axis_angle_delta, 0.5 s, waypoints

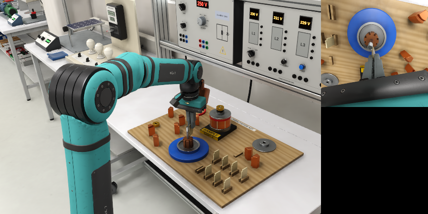R 570 360 113, 0 0 -100, -52 85 0, 2. Camera 30 -612 796, 35 81 -47, 90 -44 -9

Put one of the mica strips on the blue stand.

position: 0.0 0.0 -1.5; gripper: 0.0
